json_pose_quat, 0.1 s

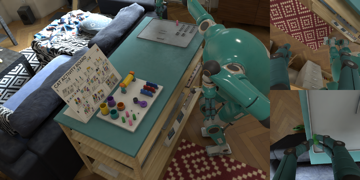R 371 -773 864, 0 0 -100, 54 84 0, 4, tips 0 -11 144, 12 11 146, -12 10 146. L 241 378 1007, 0 0 -100, 0 -100 0, 126, tips 0 75 145, 12 -74 147, -12 -74 147. Base. Camera 466 1101 1923, 10 -69 -72, -99 1 -14
{"right": {"position": [0.371, -0.773, 0.864], "rotation": [0.000, 0.280, 0.960, 0.000], "gripper": 0.004, "thumb": [0.000, -0.011, 0.144], "index": [0.012, 0.011, 0.146], "middle": [-0.012, 0.010, 0.146]}, "left": {"position": [0.241, 0.378, 1.007], "rotation": [0.000, 1.000, 0.000, 0.001], "gripper": 0.126, "thumb": [0.000, 0.075, 0.145], "index": [0.012, -0.074, 0.147], "middle": [-0.012, -0.074, 0.147]}, "base": [0.000, 0.000, 0.000]}

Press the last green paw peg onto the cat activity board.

{"right": {"position": [0.373, -0.763, 0.900], "gripper": 0.000, "thumb": [0.000, 0.010, 0.133], "index": [0.012, -0.006, 0.139], "middle": [-0.012, -0.007, 0.138]}, "left": {"position": [0.242, 0.378, 1.007]}}
